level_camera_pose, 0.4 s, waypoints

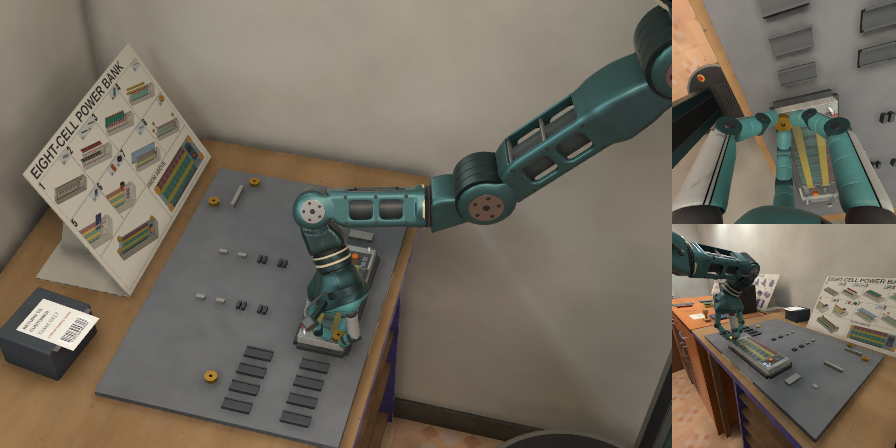R 1 1210 1019, 0 100 1, -52 -1 86, 16, tips 0 -17 153, 14 8 152, -14 8 152. Base. Camera 1267, 0 68 73, 100 0 0
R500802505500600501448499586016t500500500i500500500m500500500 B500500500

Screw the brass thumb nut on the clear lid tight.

R500802505501600500542500591001t500512495i490492494m511491493
